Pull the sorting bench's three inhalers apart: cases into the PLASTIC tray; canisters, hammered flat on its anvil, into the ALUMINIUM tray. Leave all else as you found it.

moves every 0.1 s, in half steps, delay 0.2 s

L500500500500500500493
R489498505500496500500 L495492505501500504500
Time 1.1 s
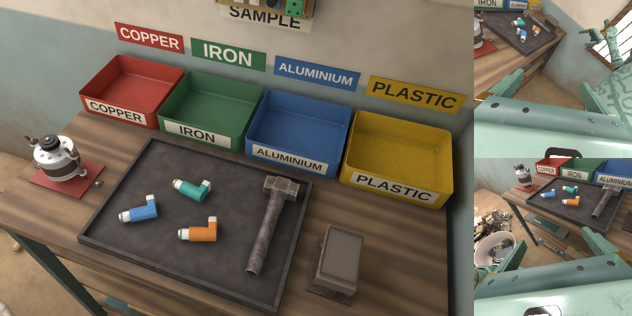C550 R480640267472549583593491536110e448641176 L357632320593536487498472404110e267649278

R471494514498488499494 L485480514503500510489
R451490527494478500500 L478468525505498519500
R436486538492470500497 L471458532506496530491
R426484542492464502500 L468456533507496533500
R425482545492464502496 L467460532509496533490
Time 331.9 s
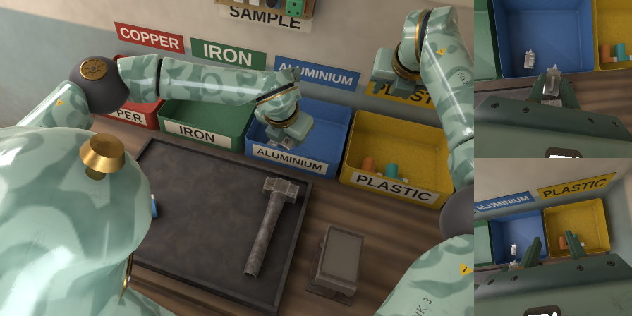C550 R578617393515587548596500470048e566582295 L533649390527590533579499439030e446591365

L481496555501496502500
L493496527
hold
L499498498
hold
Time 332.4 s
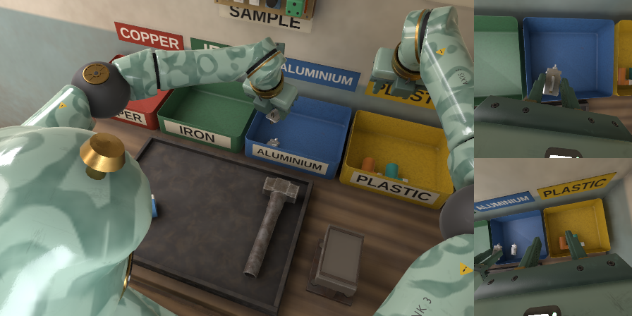C550 R578617393515587548596500470048e566582295 L528648409524591534581500442030e445594366

L500500500
L502512499
L502530501
L503550505
L506564507
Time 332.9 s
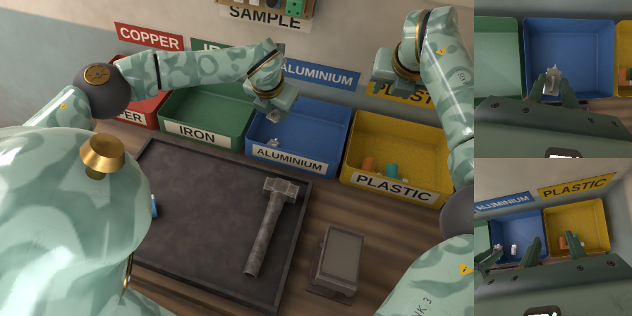C550 R578617393515587548596500470048e566582295 L528649409524591534581500442030e446594366

L503566505
L502560501
L500552500
L500544500
L500532500
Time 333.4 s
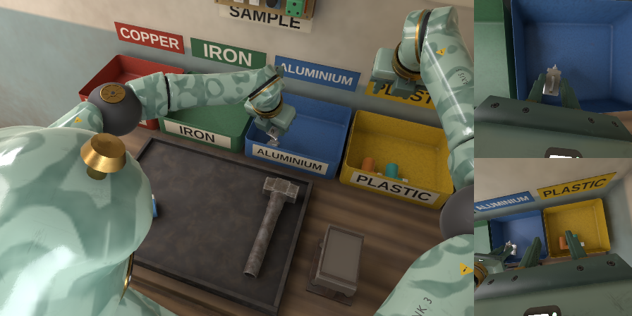C550 R579617393515587548596500470048e566582295 L529665410524591534581500442030e449604365

L499520498500500500512
L498508499
hold
hold
L500498500
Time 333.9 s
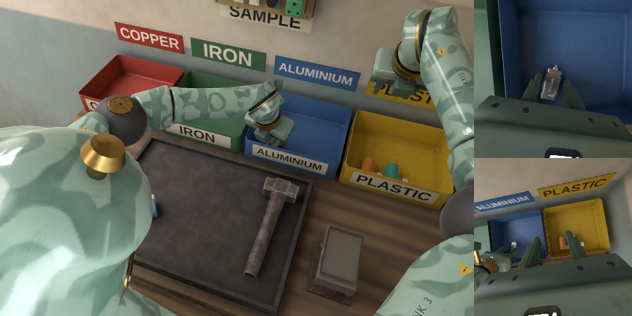C550 R579617393515587548596500470048e566582295 L529673410524591534581500442042e450609364

hold
hold
hold
R482502496500492500500 L499476496
R463508493501482502500 L497448495
R441514489499474502500 L488418493502502499500
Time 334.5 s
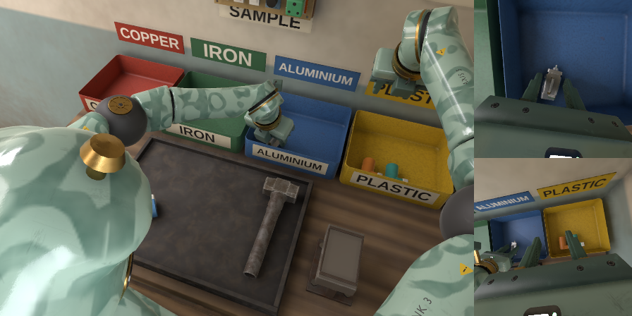C550 R579617393515587548596500470048e566582295 L529673410524591534581500442042e450609364

R424518487499466502500 L478408489502506499500
R416518487499462502500 L456430483504514499500
R418518487499462502500 L433466474506524500500
R418518487499464502500 L415496469507530502500
R420518486499464502503 L406512465505534505500
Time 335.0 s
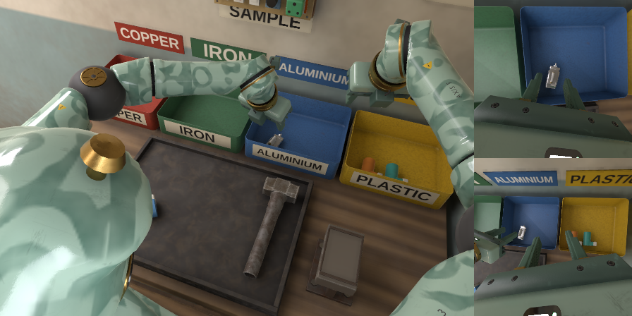C550 R562621390501587549600501496048e570584291 L524655408527590535578501437042e439596370

R421516484499462502500 L399516463503536505500
R423518483499462502500 L395512464502538506500e386488514
R423518483499462502500 L392502467500538506500
R423516483499462502500 L392494469498536507500
R425520481499462502500 L392486469494536508500
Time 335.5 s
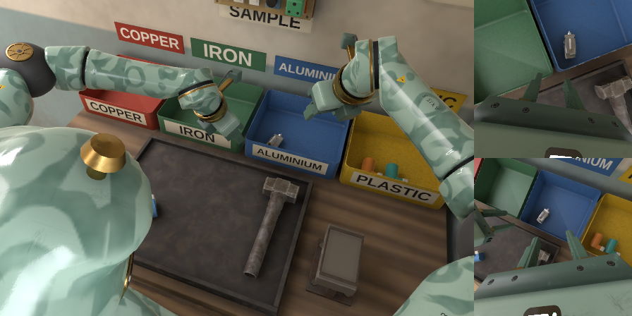C550 R541627386483588545595502531051e571587291 L498657399534589530554507416042e408591378

R426520480501464502500 L395476472493536506500
R426520480501464504500 L394470474494538502500
R426522478499462504500 L394466476496538499500
R426522478499462502500 L399464479499538496500
R426524478501464502500e485512521 L407464484500538492500
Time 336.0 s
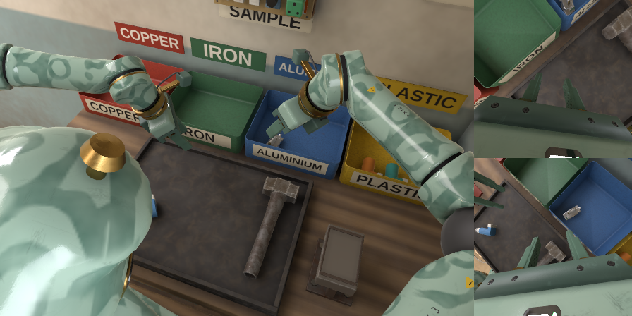C550 R521632381466587536578504562051e570591295 L470652391538591515523506403042e377590373

R423526477501464504500e483512521 L414460488499534488500
R423528475501462504500 L420452494496532485500
R421530474501462504500 L423444498493530483500
R421530474501464504500 L425442499490526484500
R422530473501464504500 L438450500491522488500
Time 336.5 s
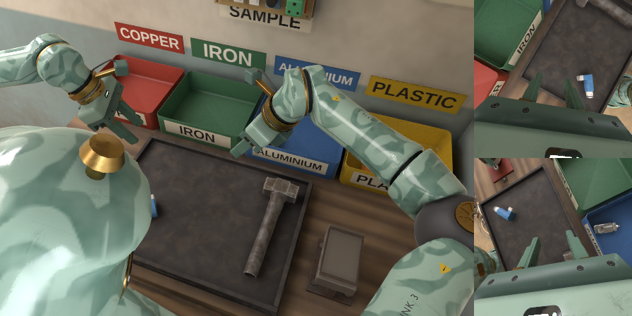C550 R500639374453586522551506586051e565595301 L445640388549587500491505400042e351595358

R420530472503462503500 L452464498494518493500
R419530470503462503500 L473482499497510497500
R419528468503464503500
R419528468505464503500 L500500500498500501500
R419528468505464503500
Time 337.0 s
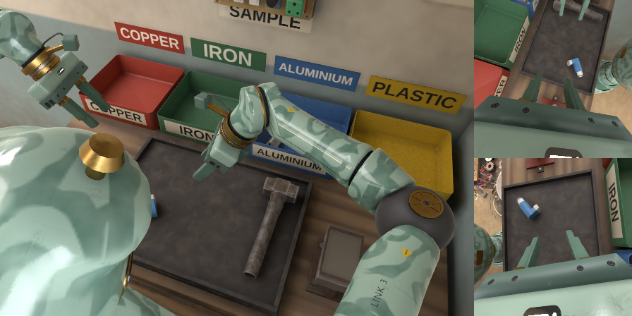C550 R478648366446584505518505598051e557602309 L431630388556581485474501403042e344599351

R419526468505464503500 L499498498
R423524469503464503500
R439520475503472503500
R458514482502480501500
R481506491502490499500
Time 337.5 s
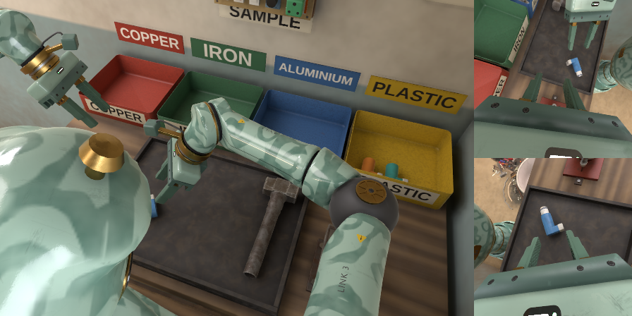C550 R456655358444582489483501599051e543607316 L431629388556581485474500403042e344598351

hold
hold
hold
hold
hold
hold
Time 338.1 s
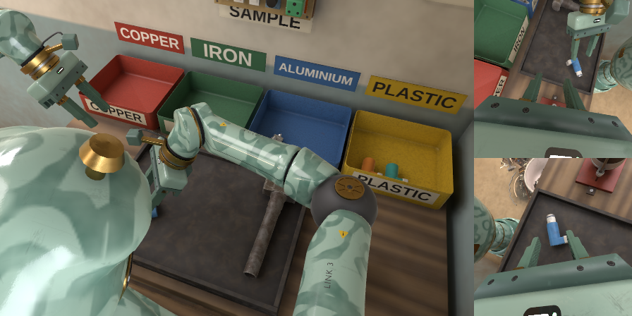C550 R451657355445582485474500597051e539608318 L431629388556581485474500403042e344598351

hold
R495512497
R488526495
R479542491
R474550488501500502500
R477546490
R481536493
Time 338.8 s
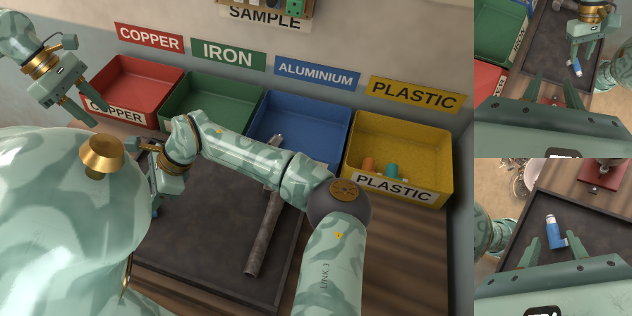C550 R448663354445582485474500597051e537612319 L431629388556581485474500403042e344598351

R486524495
R493514498
R498506499
hold
L500500500
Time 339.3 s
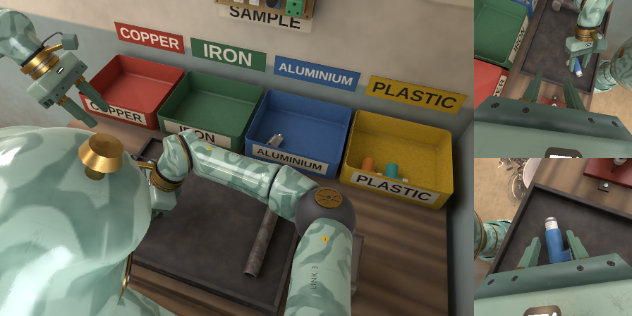C550 R444671353444582485474500597051e534617319 L431629388556581485474500403042e344598351

R500500500500500500460
R500500500500500500460
R499500498500500500460
R499500498500500500490
R499500498500500500490
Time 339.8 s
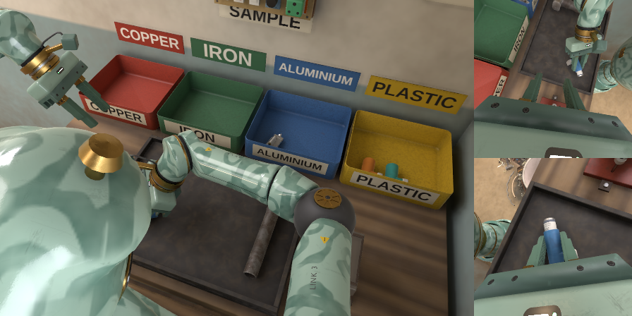C550 R444672353444582485474500597028e534617319 L431630388556581485474500403042e344598351

R499500498500500500490
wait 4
R502478499498502501500 L513502488
R506458500498504501500 L533506477501502502500
R528444505500514500500 L556508462502504501500
R550442507500528500500 L572510452502504499500
R562448508501534502500 L581512445502506499500
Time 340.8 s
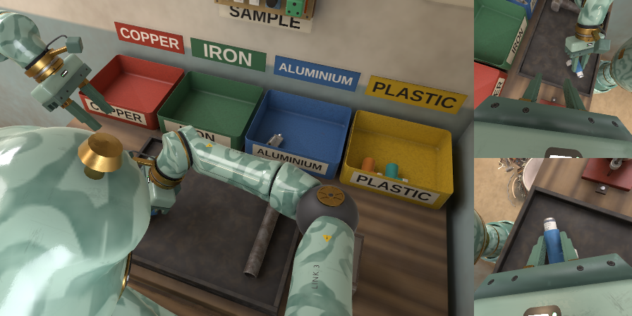C550 R444667353444582486475500597028e535615319 L434630385555582484473499404042e345598352

R565462510501534502500e540488485 L583514445502506499500e542472534
R563468510500534500500e560480468 L581514445500508500500e549468537
R565470510500536500500 L575512447500510500500
R567468509500536500500 L561510457500508500500
R563468510501534502500 L544506470499506498500
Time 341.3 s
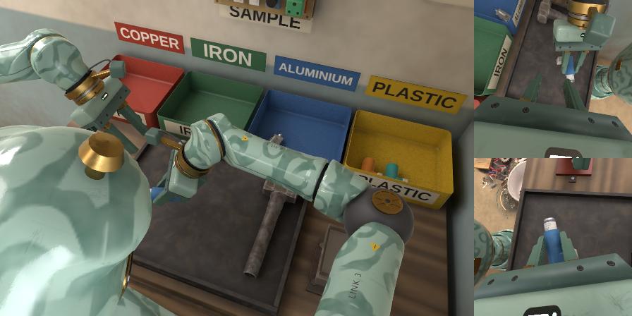C550 R460655356442582503505500600028e552608312 L455634371554582482468501405042e355592361

R550476507500526500500 L521502486
R535484505500518500500 L505500497
R517492502500510500500
R504496499
hold
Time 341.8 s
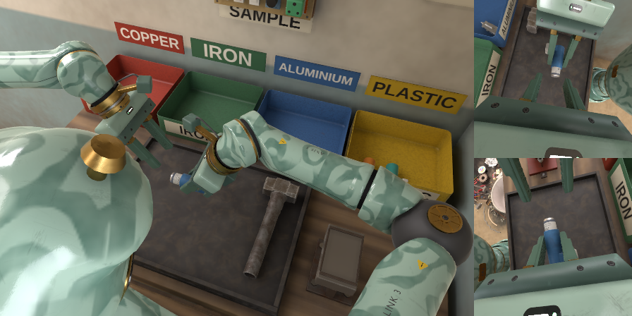C550 R475649359445582519533500594028e563603303 L465636365553582479463501407042e363590366

hold
hold
hold
L505508495
L511520489499498502500
L519534485
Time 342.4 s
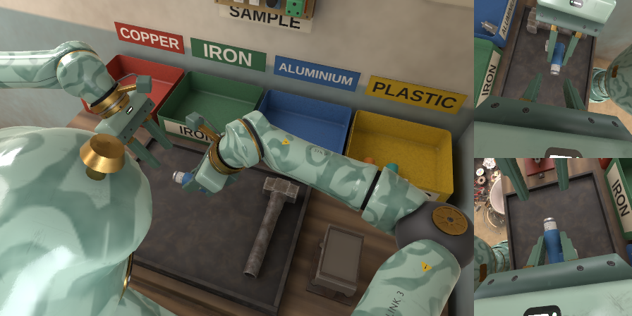C550 R476648359446582520534500594028e564603303 L465636365554582479463501407042e363590366

L524544483500496500500
L523542486
L518534489
L511524493
L507514496e509494504
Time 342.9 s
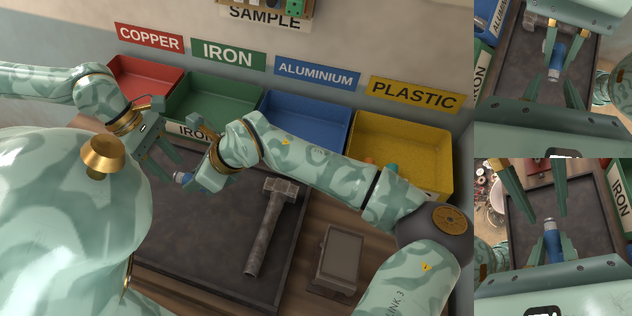C550 R476648359446582520534500594028e564603303 L470645361553582480465500406042e368592369

L503506497500500500500e509494502
hold
hold
L500498500500500500460
L500498500500500500460
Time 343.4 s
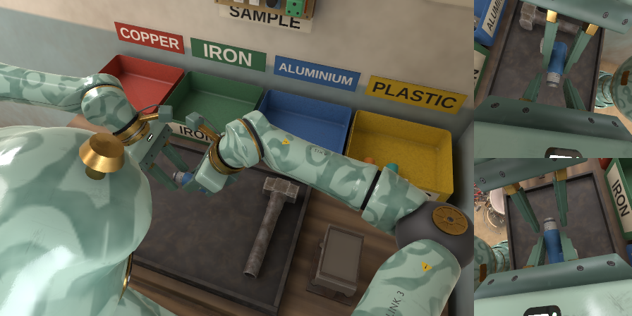C550 R476648359446582520534500594028e564603303 L472649360553582480465499406042e370592370

L499498498500500500475
hold
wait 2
R505500497 L494498502
R511500495 L486498504
R523500492 L477500508
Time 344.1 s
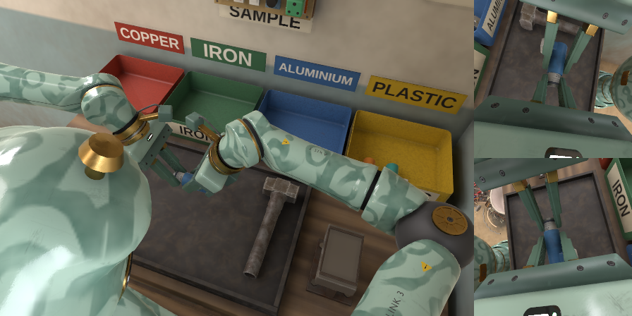C550 R476648358446582520534500594028e564603303 L472649360553582480465499406021e370592370

R526498489 L473498509
R520500490 L479500506
R514500492 L485500504
hold
hold
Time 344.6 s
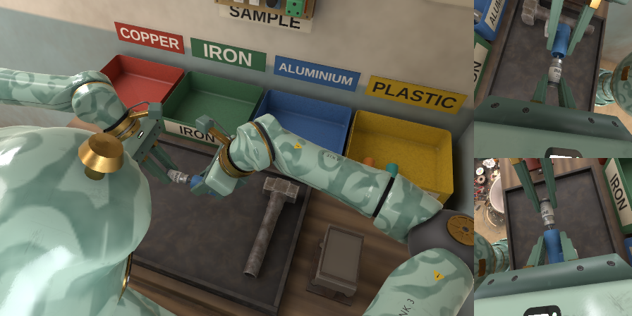C550 R481648357446581520534499594028e567603299 L467649362553582480466500406021e365593368

R500498500
hold
R502498499500502500500 L501498498
R516500504498508501500 L512498491502498501500
R534500510498514499500 L524496483502494501500
R555500519496524499500 L541494475505490503500
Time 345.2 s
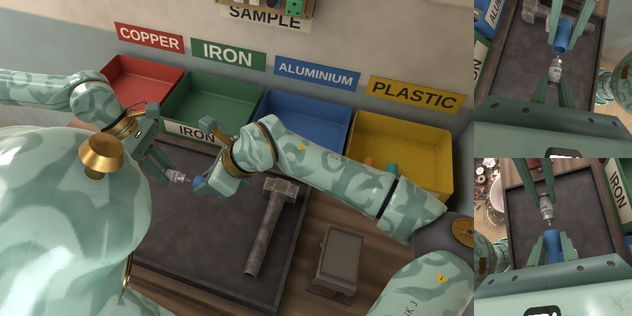C550 R482648356446582520534500594028e568603299 L466649362553582480466499406021e365594368

R571500525494532500500 L551492468507488504500
R578502527493536498500 L558492460508486506500
R576500529495536497500 L560492455505484505500e584464519
R576498529495536497500 L567494449498486501500e591472517
R575498526493536498500 L576496444493490496500e595484514
